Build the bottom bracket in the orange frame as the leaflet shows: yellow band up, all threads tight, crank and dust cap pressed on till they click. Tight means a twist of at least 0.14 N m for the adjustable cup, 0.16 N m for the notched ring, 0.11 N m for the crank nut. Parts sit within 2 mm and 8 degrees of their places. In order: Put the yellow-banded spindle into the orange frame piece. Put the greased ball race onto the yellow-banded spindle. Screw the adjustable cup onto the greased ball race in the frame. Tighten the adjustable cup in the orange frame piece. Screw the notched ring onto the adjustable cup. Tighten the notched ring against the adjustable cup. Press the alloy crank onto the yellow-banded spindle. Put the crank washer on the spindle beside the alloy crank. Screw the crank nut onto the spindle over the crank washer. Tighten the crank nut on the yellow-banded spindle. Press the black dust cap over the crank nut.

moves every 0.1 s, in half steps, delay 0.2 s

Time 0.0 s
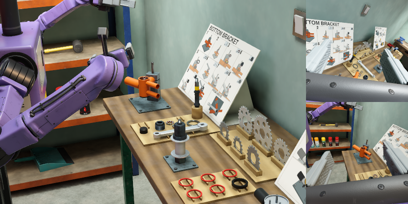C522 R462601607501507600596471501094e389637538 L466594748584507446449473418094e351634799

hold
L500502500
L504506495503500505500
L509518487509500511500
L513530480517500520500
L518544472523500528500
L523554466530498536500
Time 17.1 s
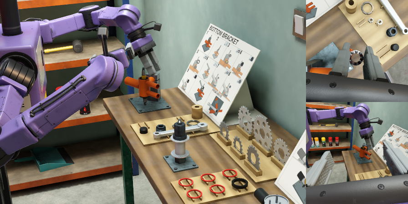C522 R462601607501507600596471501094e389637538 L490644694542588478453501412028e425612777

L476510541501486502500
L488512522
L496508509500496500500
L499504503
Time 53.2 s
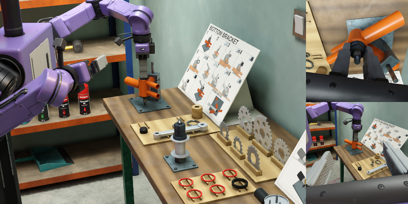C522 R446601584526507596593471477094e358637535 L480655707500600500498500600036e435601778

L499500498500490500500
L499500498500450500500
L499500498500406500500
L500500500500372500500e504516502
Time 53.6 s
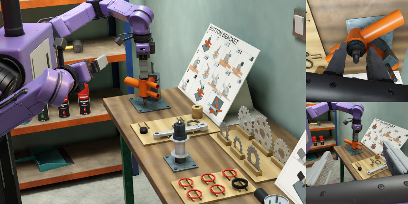C522 R446601584526507596593471477094e359637535 L480655708500600500497500600038e435601778

L500500500500358500500
L500500500500352500500
L500500500500352500500
L500500500500352500500
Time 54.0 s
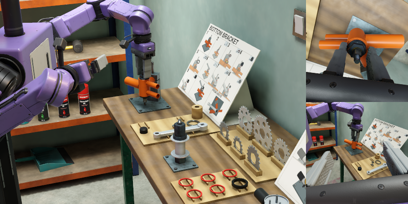C522 R446601584526507596593471477094e358637535 L480655708500600500430500571038e436603779

L500500500500352500500
L500500500502352499500e504520502
L500500500502352499500
L500500500500352500500
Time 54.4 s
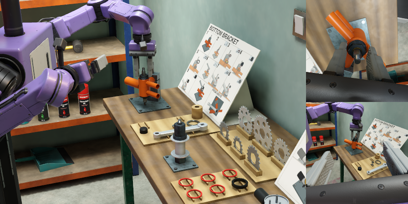C522 R446601584526507596593471477094e358637535 L480655708500600500400500503038e436604779

L500500500500352500500
L500500500500352500500
L500500500500352500500
L500500500500352500500
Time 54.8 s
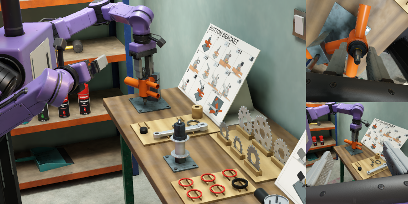C522 R446601584526507596593471477094e358637535 L480655708500600500434500425038e436608779

L498500501500352500500e503520501
L498500501502352499500
L500500500500352500500
L500500500500352500500
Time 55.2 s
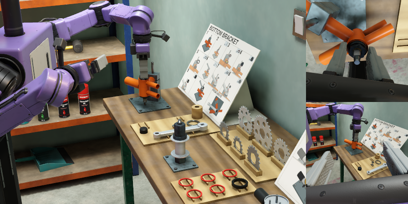C522 R446601584526507596593471477094e358637535 L480655708500600500515500401038e437610779

L500500500500352500500
L500500500500352500500
L500500500500352500500e505522497
L500500500500352500500
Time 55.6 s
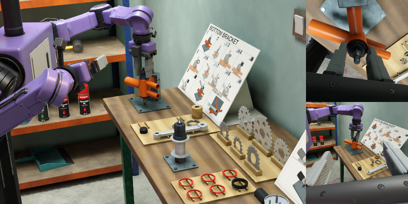C522 R446601584526507596593471477094e358637535 L480655708500600500591500458038e437613779

L500502500500360500500
L500500500500400500500
L500500500500448500462
hold
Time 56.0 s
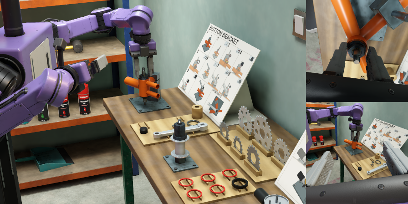C522 R446601584526507596593471477094e358637535 L480655708500600500595500531038e438616779

L503500501500496500500
hold
L503500501500508500500
L503500501500546500500
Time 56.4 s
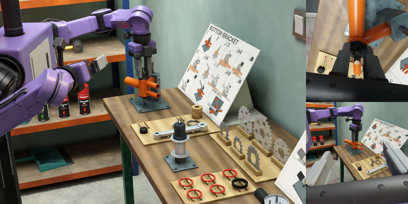C522 R446601584526507596593471477094e358637535 L480655708500600500585500552027e438617778

L503500501500590500500
L501500502500622500500
L501500502500636500500e497486502
L500500500500640500500
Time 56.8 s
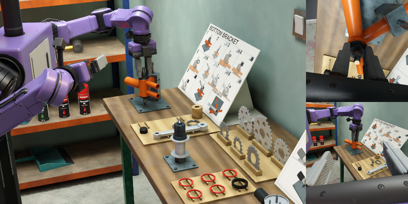C522 R446601584526507596593471477094e358637535 L480655708500600500597500524027e438615779

L500500500500640500500
L500500500500640500500
L500500500500640500500
L500500500500640500500
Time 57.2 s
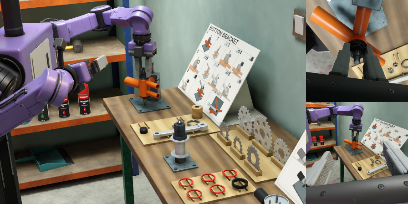C522 R446601584526507596593471477094e358637535 L480655708500600500589500454027e438613779

L500500500500640500500
L498500501500640500500e499488498
L499500503500640500500
L499500503500640500500
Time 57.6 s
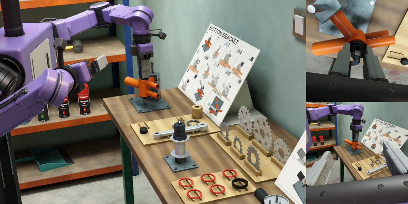C522 R446601584526507596593471477094e358637535 L480655707500600500517500401027e437609779

L499500503500640500500
L499500503500640500500
L499500503500640500500
L499500503500638500500e497488499
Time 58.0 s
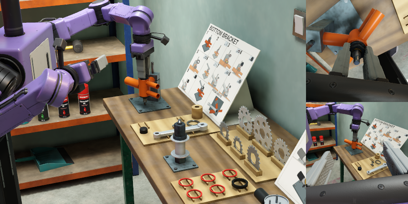C522 R446601584526507596593471477094e358637535 L480655707500600500447500415027e436608779

L499500503500638500500
L500500504500640500500
L500500504500640500500
L500500504500640500500e497490499
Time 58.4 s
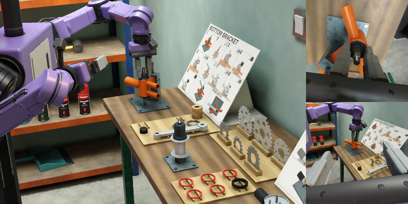C522 R446601584526507596593471477094e358637535 L480655707500600500400500491027e436605779

L502500503500640500500
L502500503500640500500
L502500503500634500500
L502500503500610500500
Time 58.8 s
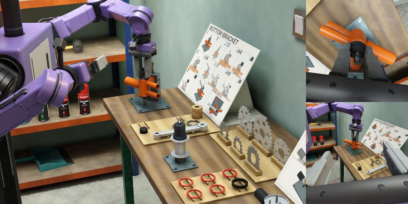C522 R446601584526507596593471477094e358637535 L480655707500600500419500559027e435603779

L502500503500584500500
L502500503500564500500
L502500503500554500500
L502500503500538500500
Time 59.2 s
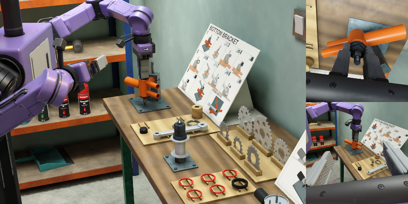C522 R446601584526507596593471477094e358637535 L480655707500600500479500598027e435601778

hold
hold
hold
hold
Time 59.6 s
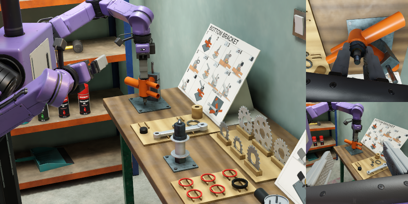C522 R446601584526507596593471477094e358637535 L480655707500600500496500600028e435600778

L501500502502506499511
hold
hold
hold
hold
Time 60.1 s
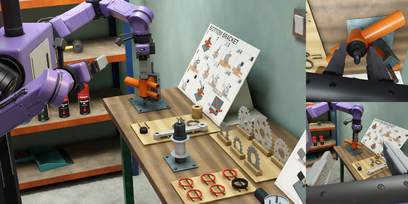C522 R446601584526507596593471477094e358637535 L480655708500600500498500600039e435600778

hold
L500490500500494500500e501504502
L503476498500488500500
L509452492499472498500
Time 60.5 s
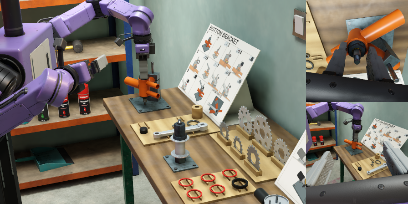C522 R446601584526507596593471477094e358637535 L480655707500600500500500600039e435600778

L518434484500456500500
L533424470500438500500
L546430454500426500518
L563454439500416500500
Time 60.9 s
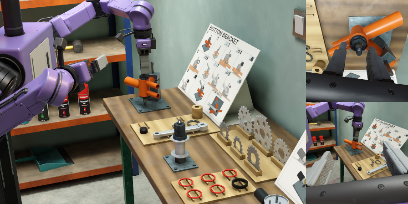C522 R446601584526507596593471477094e358637535 L482647706500600500481500598039e437597775

L575484428500414500500
L581516422499412498500
L584540420499412498500
L583558421499412498500e556538410
